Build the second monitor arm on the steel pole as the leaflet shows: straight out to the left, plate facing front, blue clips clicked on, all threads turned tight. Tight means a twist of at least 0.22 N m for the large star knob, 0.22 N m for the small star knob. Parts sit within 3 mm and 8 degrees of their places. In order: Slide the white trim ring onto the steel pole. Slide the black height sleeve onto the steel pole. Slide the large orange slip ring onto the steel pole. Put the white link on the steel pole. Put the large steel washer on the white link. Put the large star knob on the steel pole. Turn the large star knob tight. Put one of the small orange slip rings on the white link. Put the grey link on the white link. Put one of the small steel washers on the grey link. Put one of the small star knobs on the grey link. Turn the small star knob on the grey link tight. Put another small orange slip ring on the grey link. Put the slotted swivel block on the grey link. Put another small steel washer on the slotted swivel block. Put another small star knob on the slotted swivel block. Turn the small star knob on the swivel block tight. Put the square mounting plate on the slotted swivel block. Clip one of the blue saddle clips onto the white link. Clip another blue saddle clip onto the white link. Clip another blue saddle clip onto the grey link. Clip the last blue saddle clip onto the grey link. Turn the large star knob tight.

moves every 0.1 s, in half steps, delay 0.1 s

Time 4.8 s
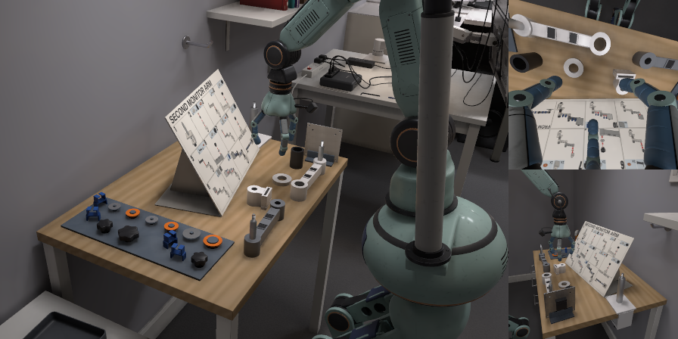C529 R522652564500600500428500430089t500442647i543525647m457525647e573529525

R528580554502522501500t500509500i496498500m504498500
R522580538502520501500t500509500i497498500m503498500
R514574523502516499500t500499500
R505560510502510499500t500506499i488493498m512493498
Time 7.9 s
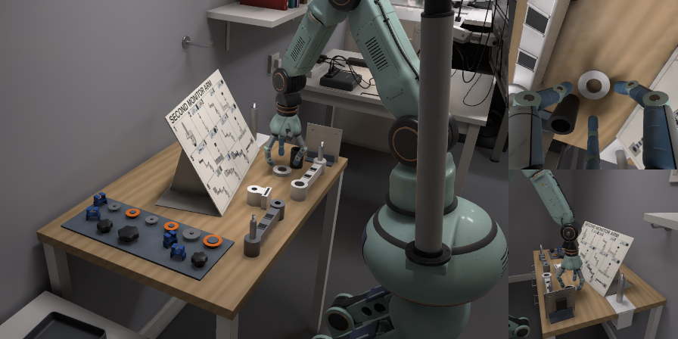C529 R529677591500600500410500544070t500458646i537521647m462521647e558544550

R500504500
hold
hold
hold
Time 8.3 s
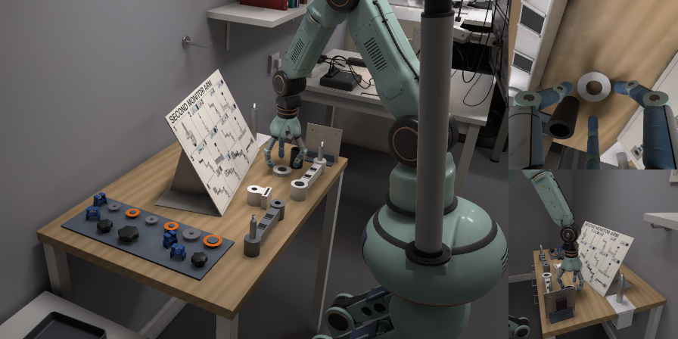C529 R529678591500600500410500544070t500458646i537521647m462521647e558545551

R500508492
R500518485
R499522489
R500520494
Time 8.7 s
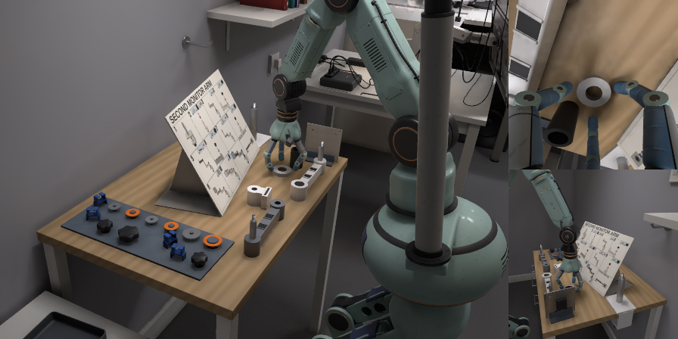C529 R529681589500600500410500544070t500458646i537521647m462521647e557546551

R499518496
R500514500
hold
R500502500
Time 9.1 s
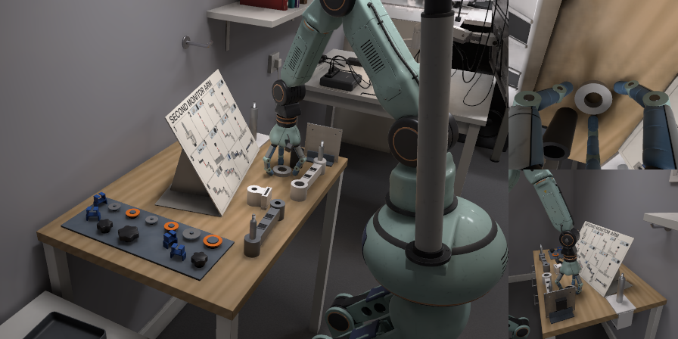C529 R529684589500600500410500544070t500458646i537521647m462521647e555547553

hold
Rt500505500i496498500m505498500
hold
Ri496498500m505498500
Rt500505500i496498500m505497500
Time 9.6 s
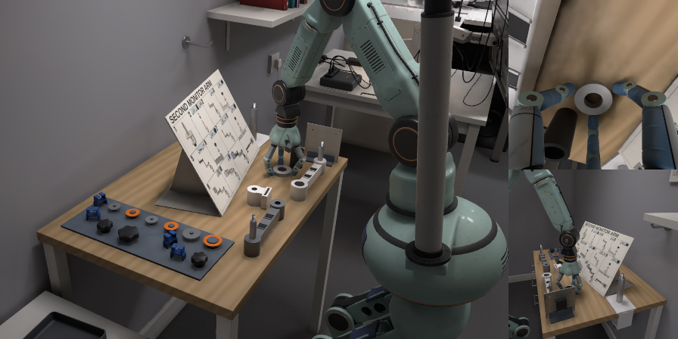C529 R529684588500600500410500544062t500462646i534520647m466520647e555547553

Ri496497500m505497500
Rt500504500i496497500m505497500
Rt500504500i496497500m505497500
Rt500501500i499500500m502499499
Rt500505498i492496497m508495497
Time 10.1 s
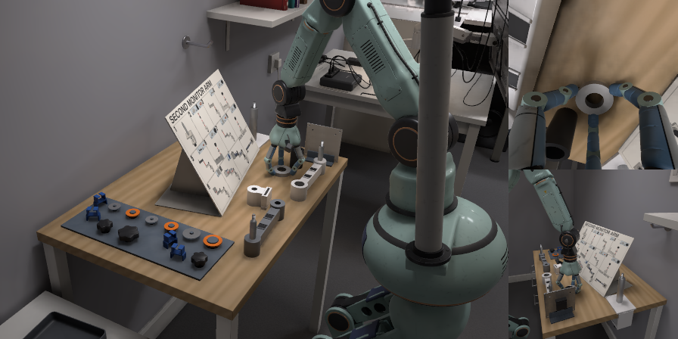C529 R529684588500600500410500544052t500466647i531517647m471517647e555547553

Rt500510497i486492495m514492495
Rt500513495i483490493m517490493
Rt500513496i484491494
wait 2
R500480500
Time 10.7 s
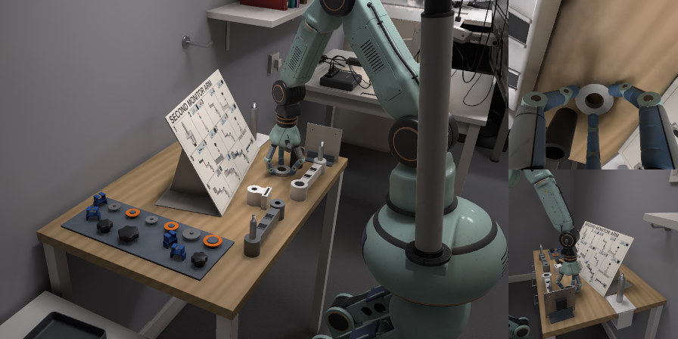C529 R529684588500600500410500544050t500467646i529516646m472516646e555547553

R499458502
R492438512
R484426525
R475422541
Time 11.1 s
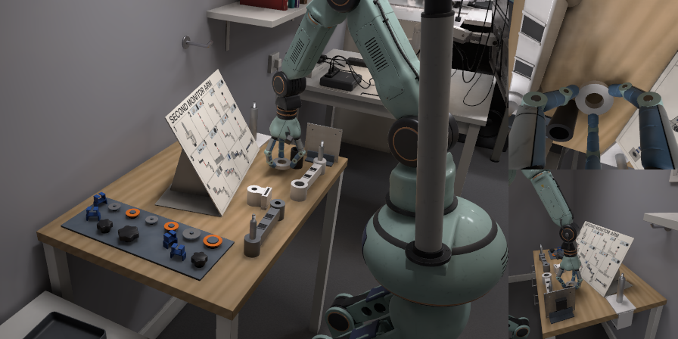C529 R528674590500600501410500544050t500467646i529516646m472516646e560542548

R469426555
R462434566
R458440571
R459444575
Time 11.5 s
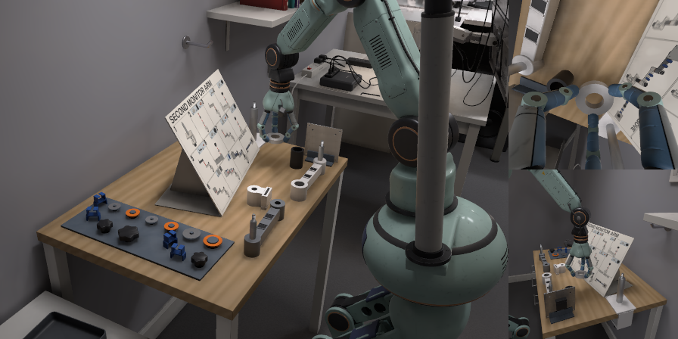C529 R522660601500600500410500544050t500467646i529516646m472516646e561541548

R461446576
R466446578
R472446579
R474452586
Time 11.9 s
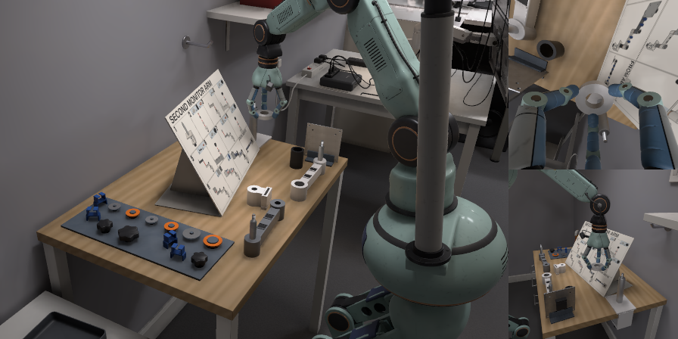C529 R513647617500600500410500544050t500467646i529516646m472516646e559546554

R472462588
R473484582
R479508571
R486524548
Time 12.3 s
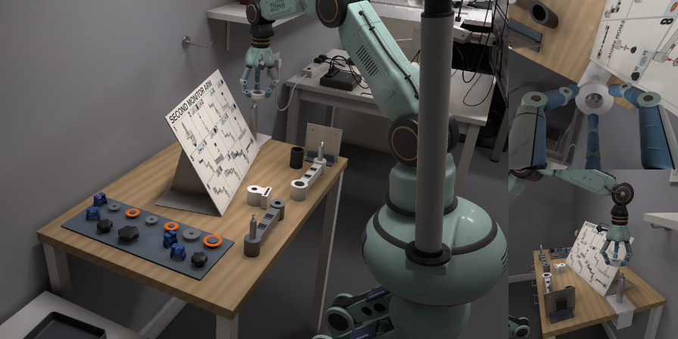C529 R507639636500600500410500544050t500467646i529516646m472516646e555558566

R495532524
R498528508
R499518502
R500510500
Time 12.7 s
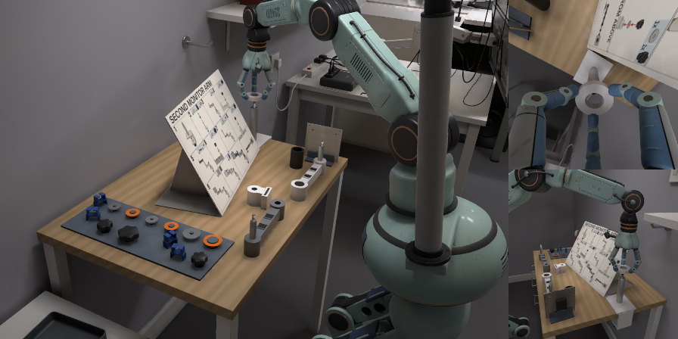C529 R506645642500600500410500544050t500467646i529516646m472516646e553566572

hold
hold
hold
hold
R502510501500502500500
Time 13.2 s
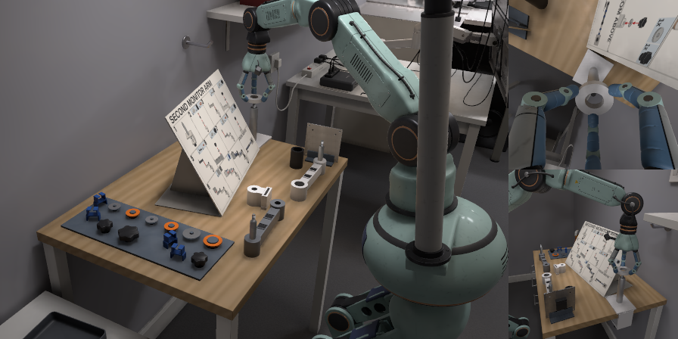C529 R506646642500600501410500544050t500467646i529516646m472516646e553566572

R504520499498502499500m517492494
R502524499
R500522500
R500520500
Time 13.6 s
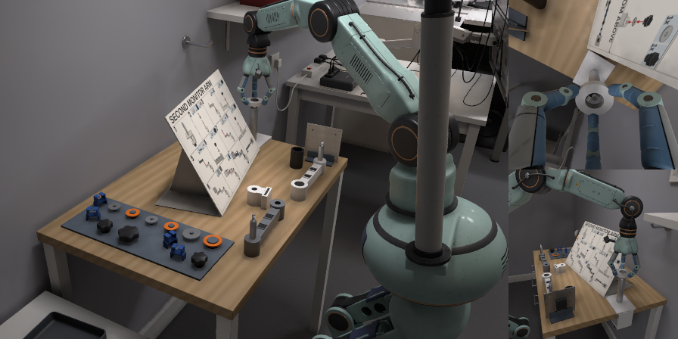C529 R506650642500600500411501545049t500467646i530516646m472516646e552568572

R500516500
R500514500
R500518500
R500526500
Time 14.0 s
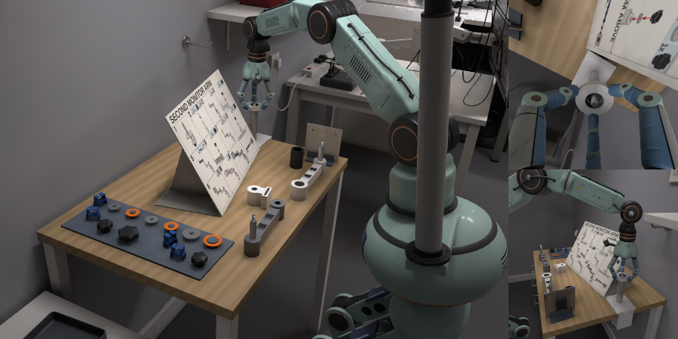C529 R506654642500600500411501545049t500467646i530516646m472516646e552569573

R500536500
R500542500
R499544502
R500542500
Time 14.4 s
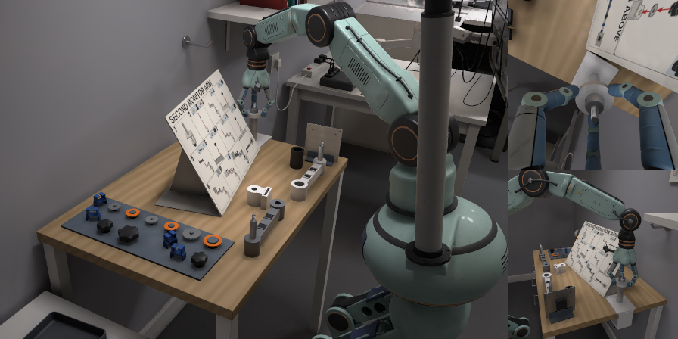C529 R506662642501600500411501545049t500467646i530516646m472516646e551572575

R500540500
R500534500
R500524500
R500516500
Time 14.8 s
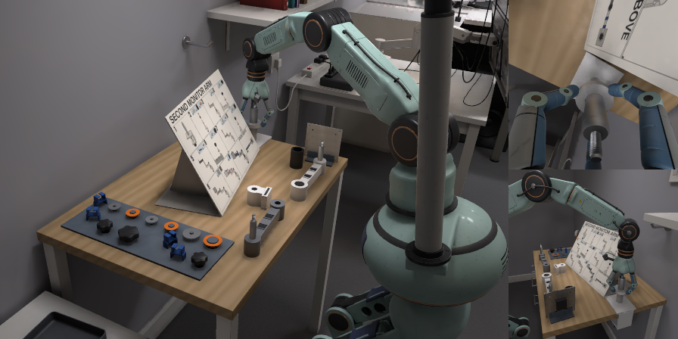C529 R506669643500600500411501545049t500467646i530516646m472516646e550575576

R500514500
hold
R500502500
hold
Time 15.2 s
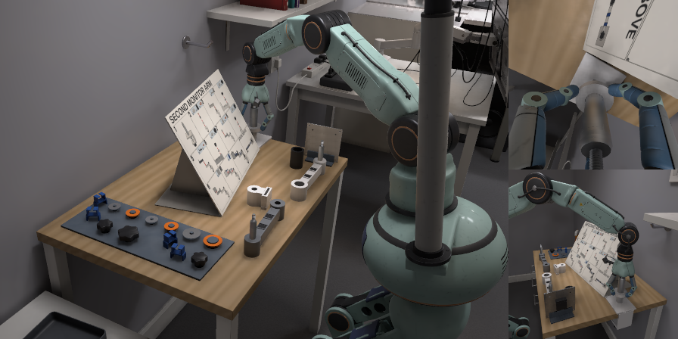C529 R506672643500600500411501545049t500467646i530516646m472516646e550576576

R500500500
Rt500509497i487494496m512493496
Rt500503499i496498499m504498499
Rt500499500i501500500m499501500
Rt500497500i503501500m498502500
Rt500495500i504502500m496502500
Rt500491500i507505500m491505500
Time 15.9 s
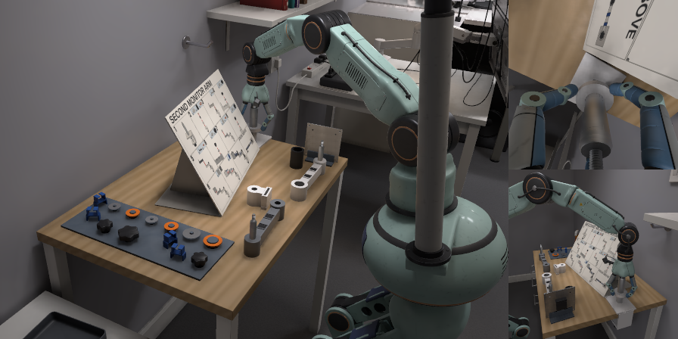C529 R506672643500600500411500545055t500465646i532517646m470518646e550576576

Rt500493500i505504500m493504500
hold
hold
hold
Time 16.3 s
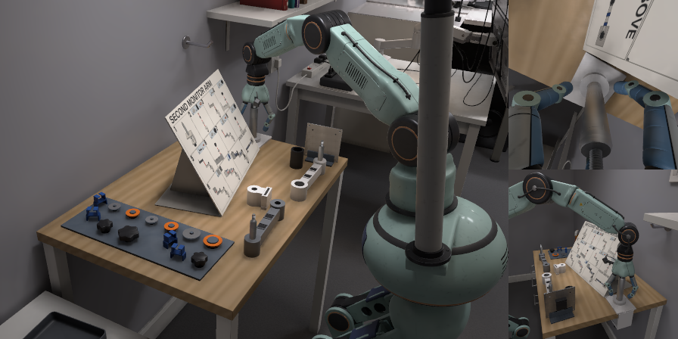C529 R506672643500600500411500545069t500457646i537521646m463522646e550576576

R500478500
R500452500
R500432500
R500418500
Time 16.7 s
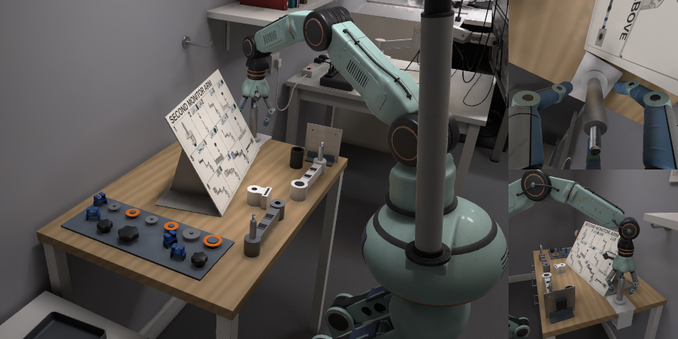C529 R506663643500600500411500545070t500457646i537522646m463522646e551572574

R500416500
R501418498t500504500i496498500m504497500
R510432486500498500500
R523448471500494500500t500504500m504497500
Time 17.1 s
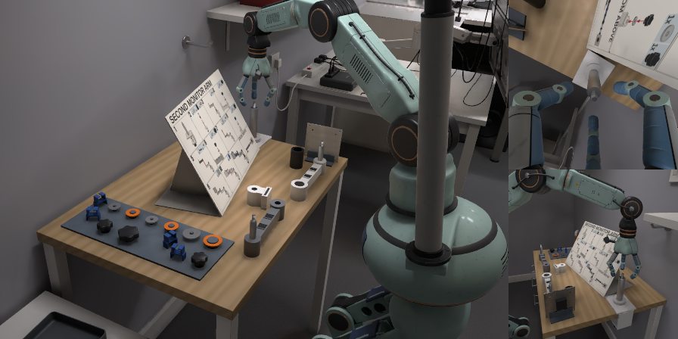C529 R506648642500600500411500545066t500459646i536521646m464521647e553567572

R540466449500490500500t500504500i496498500m504498500
R557484429498488499500t500504500i496498500m503498500
R563502421498488499500i496497499m505497499
R564514419500488500500t500511498i486492496m515492496
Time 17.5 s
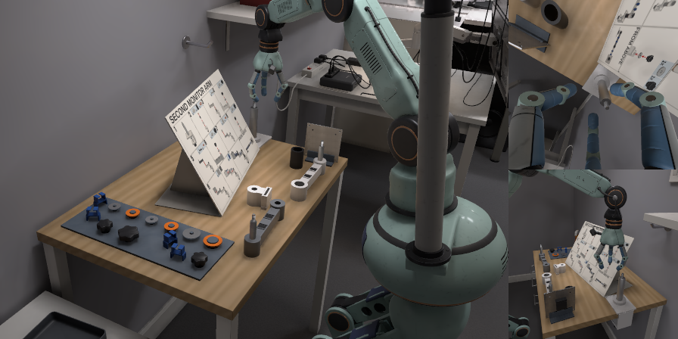C529 R516642630500600500407500538056t500464646i531518646m469518647e559552562

R563528423500488500500t500502500i496498499m504498499
R562538427498488499500t500498501i503502501m496502501
R561546429499488498500
R558552432499488498500
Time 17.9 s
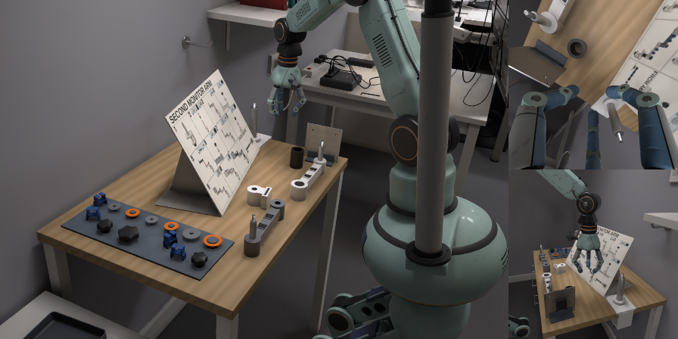C529 R530649613499600500404499529049t500466646i528516645m473516646e566540551

R549558442498488499500i502501501
R538562455500490500500
R525554472500492500500
R510542486
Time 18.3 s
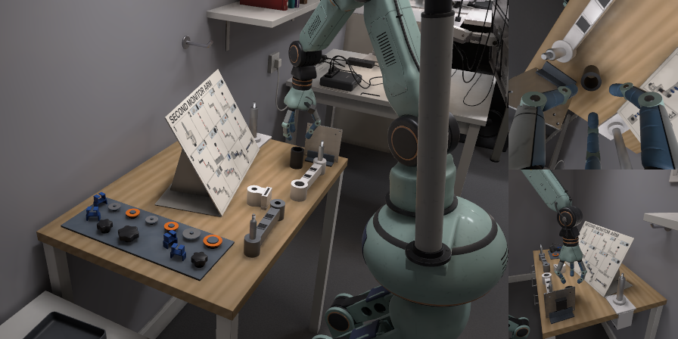C529 R540662601499600500402499521054t500465647i531518647m470517646e568537547

R503530497
R500520500500498500500
R500508500
R500502500
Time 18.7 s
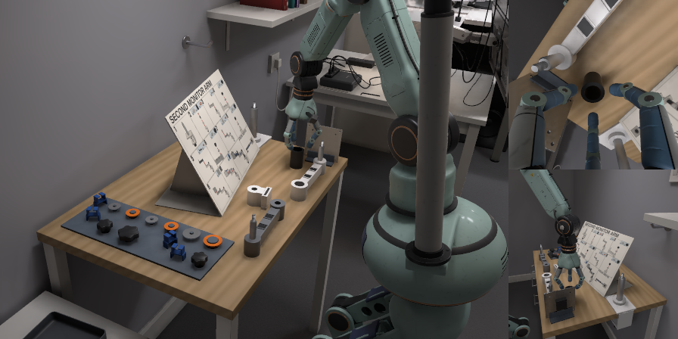C529 R541667601499600500402499519054t500465647i531518647m470517646e567539550

hold
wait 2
R502512501
R502524501501500498500
R501526498
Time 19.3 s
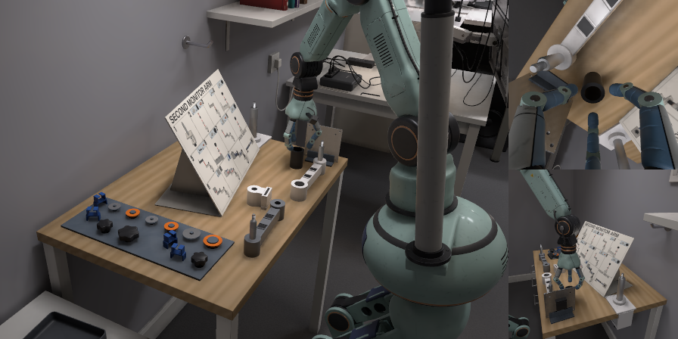C529 R541668601499600500402499519054t500465647i531518647m470517646e566540550

R501522498
R500520500
R500514500
R500508500
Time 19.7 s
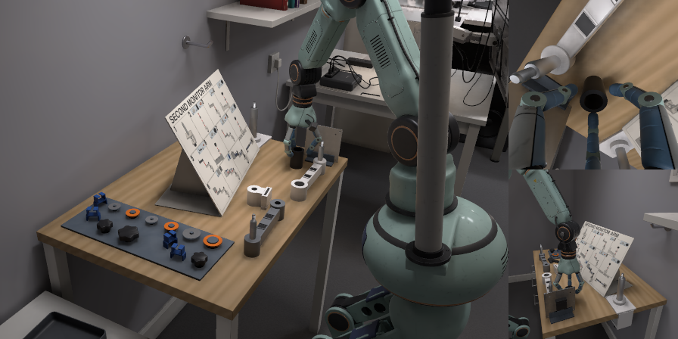C529 R541674600500600500402500519054t500465647i531518647m470517646e564542553

hold
hold
Rt500505500i496497500m504498500
hold
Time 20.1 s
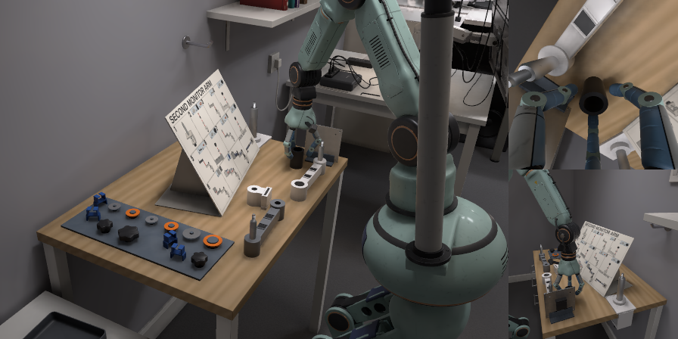C529 R541675600500600500402500519054t500465647i531518647m470517646e564543554

Rt500505500i496497500m504498500
Rt500505500i496498500m504498500
Rt500505500i496498500m504498500
Rt500505500i496498500m504498500
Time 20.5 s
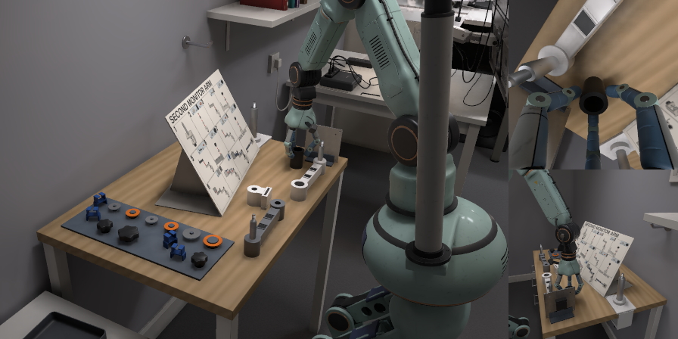C529 R541675600500600500402500519042t500472647i526515647m475515646e564543554

Rt500502500i496498500m504498500
Rt500503499i496498499m503498499
Rt500509496i489494495m510494495
Rt500514494i482490491m517490492
Rt500515493i481489490m518489491
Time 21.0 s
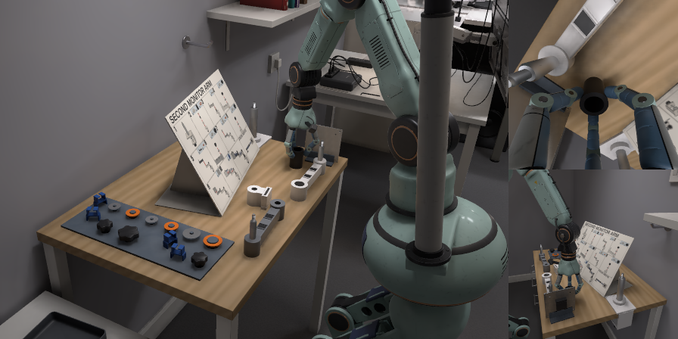C529 R541675600500600500402500519036t500475646i523514646m477513646e564543554

hold
Rt500514494i482489491
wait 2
R499478502500502500500
R496454505500504500500
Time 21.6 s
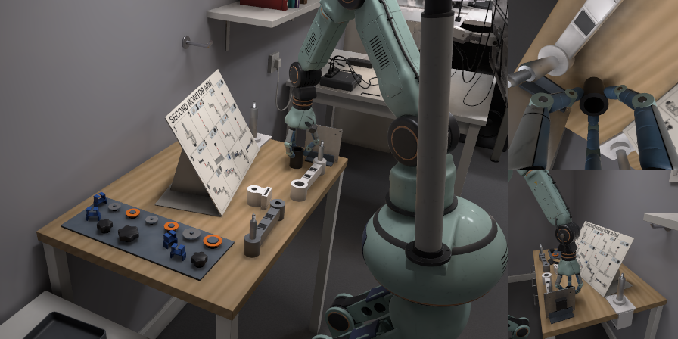C529 R541675600500600500402500519035t500476646i523513646m477513646e564543554

R484434518500510500500
R471422533500514500500
R460418549500516500500
R454422557500518500500
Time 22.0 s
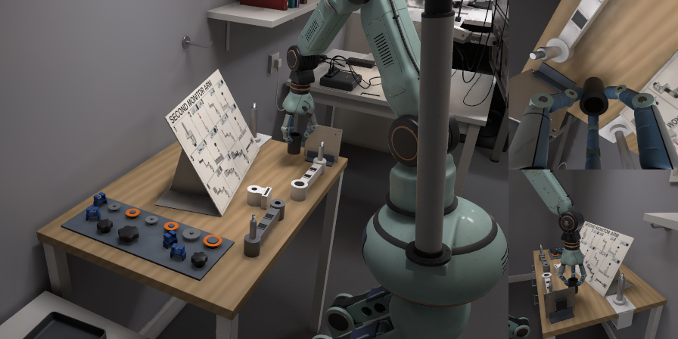C529 R537659606500600501404500527035t500476646i523513646m477513646e567539549

R448426562498518499500
R446426561500518500500
R448428564500518500500
R448428564499518502500
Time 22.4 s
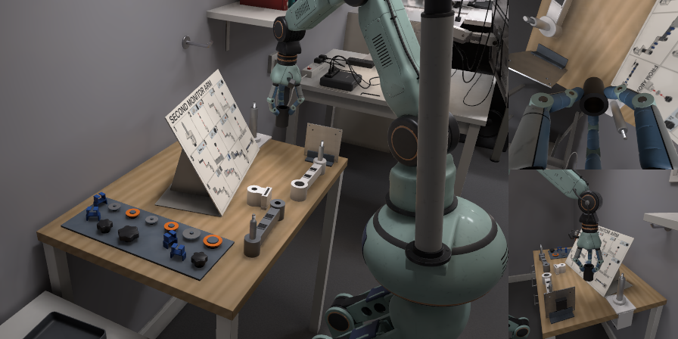C529 R525642619500600500409500541035t500476646i523513646m477513646e564542553

R444434567499518502500
R440444570502518501500
R440474568502516501500
R444500562500516500500
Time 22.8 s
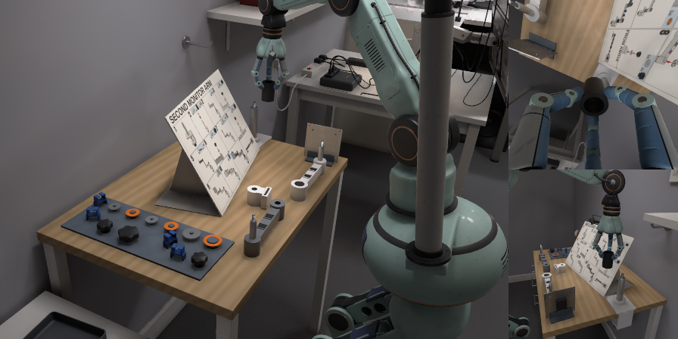C529 R515630632500600500414500551035t500476646i523513646m477513646e560550560

R462524545500512500500
R478534525501506502500
R491530510
R497522503
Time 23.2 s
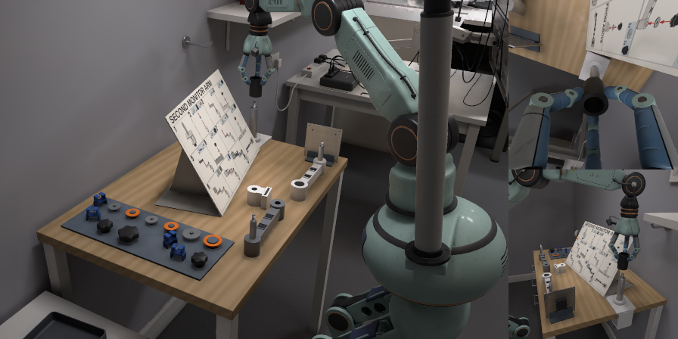C529 R506632642500600500419500559035t500476646i523513646m477513646e554563570

R499512502
R500504500
hold
hold
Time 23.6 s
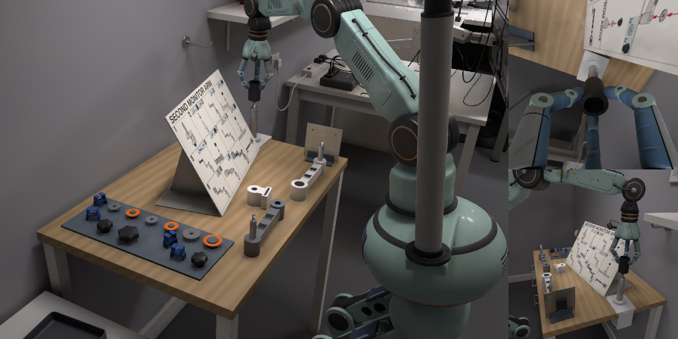C529 R506636642500600500419499559035t500476646i523513646m477513646e554564570

hold
R502510501501502498500
R502522499
R502528501
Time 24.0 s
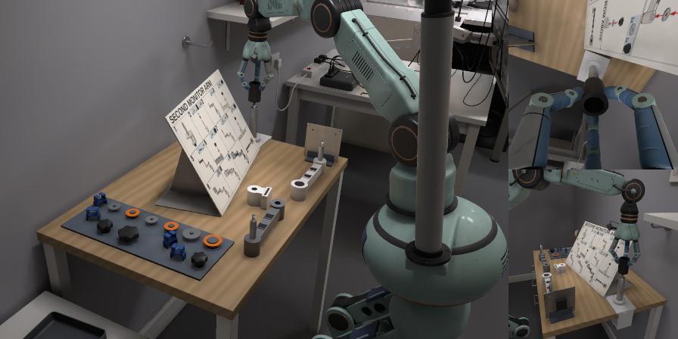C529 R506638642500600500420500559035t500476646i523513646m477513646e554564570

R502526501
R500522500
R500518500
R500516500
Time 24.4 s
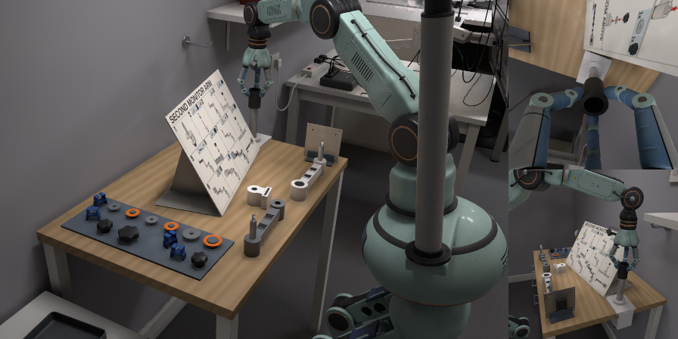C529 R506642642500600501420500559035t500476646i523513646m477513646e553565571

R500518500
R500528500
R500538500
R500544500
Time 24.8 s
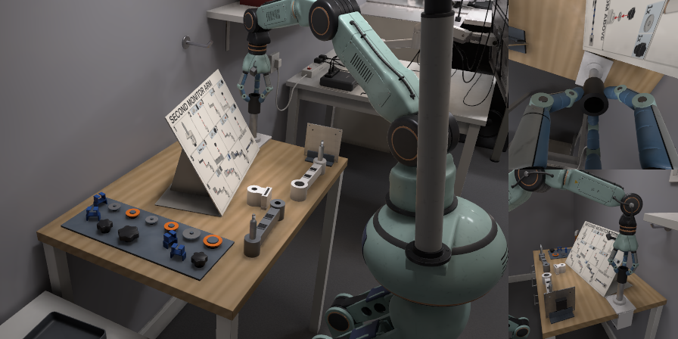C529 R506648642500600501420500559035t500476646i523513646m477513646e553566571

R500546500
R500548500
R500548500
R500546500
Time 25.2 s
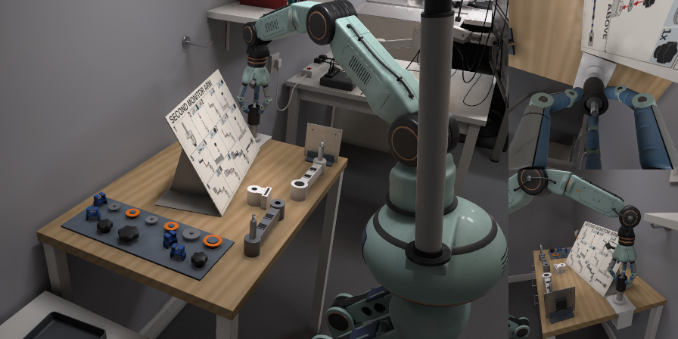C529 R506658642500600501420500559035t500476646i523513646m477513646e552569573

R500544500
R500536500
R501528502
R502522501
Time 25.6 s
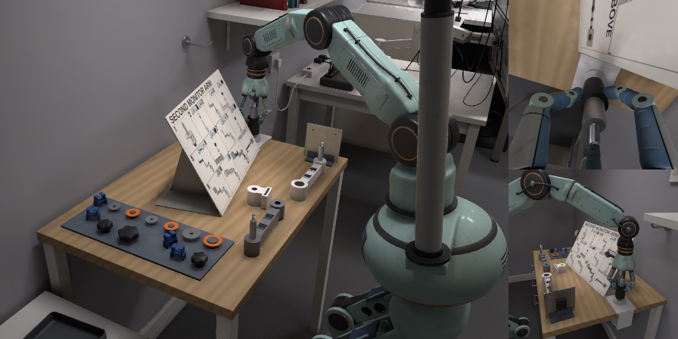C529 R506667642500600501420500559035t500476646i523513646m477513646e550573575

R500516500
R500508500
hold
hold
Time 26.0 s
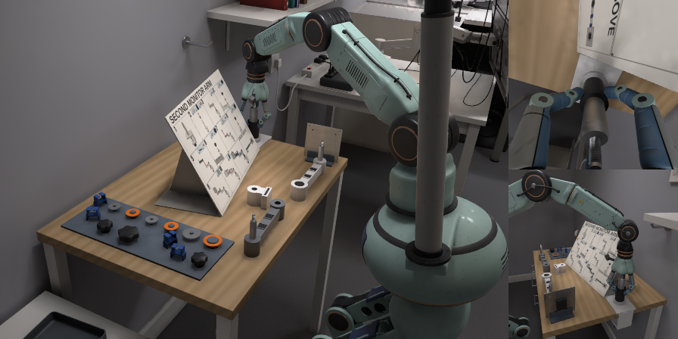C529 R506670642500600501420500559037t500475646i524513646m477514646e550574575

Rt500507497i490494496m509494496
Rt500499500i499500500m501500500
Rt500498500i502501500m498501500
Rt500496500i503502500m497502500
Rt500493500i505503500m494503500
Ri505503500
Ri503502500
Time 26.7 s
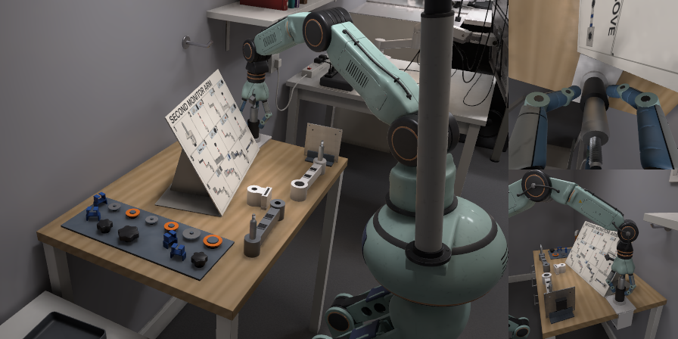C529 R506670642500600501420500559049t500468646i528516646m472517646e550574575

hold
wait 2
R500476500
R500448500
R500428500
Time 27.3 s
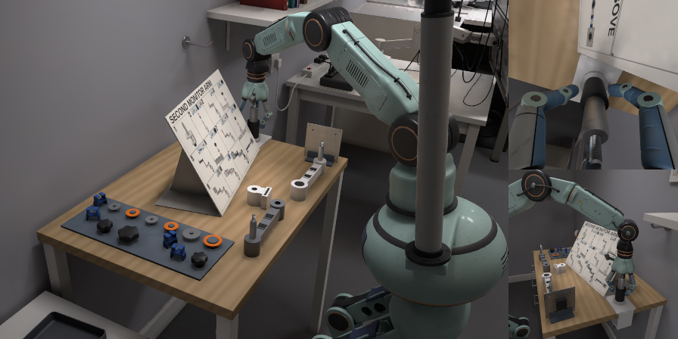C529 R506668642500600501420500559052t500467646i530517646m471517646e550573575

R500420500t500498500i501501500m499501500
R499420498
R500434487
R494452463
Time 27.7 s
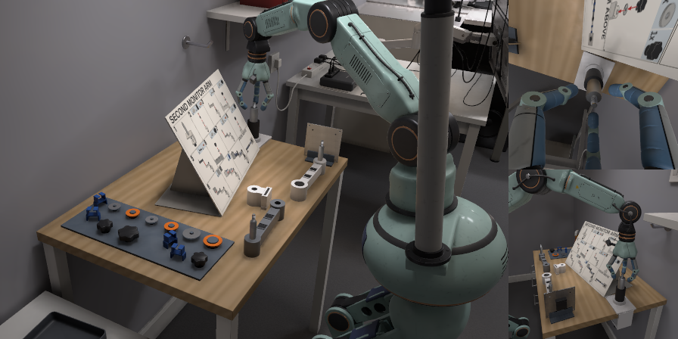C529 R506651642500600501420500559054t500465646i530518646m470518646e552567572

R490464436
R485472412
R484476399
R484478393
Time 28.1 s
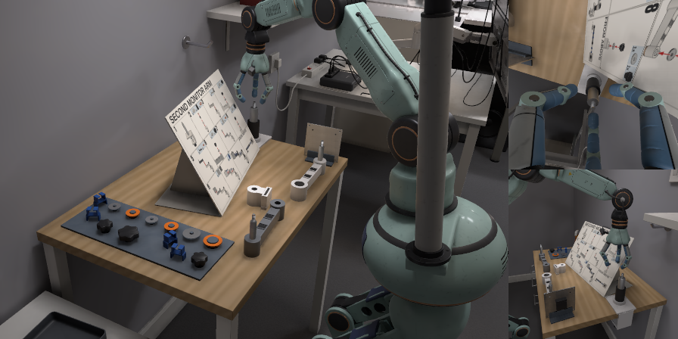C529 R504643629500600501420499560054t500465646i530518646m470518646e554556562

R484482393
R482490392
R482498392
R482508392
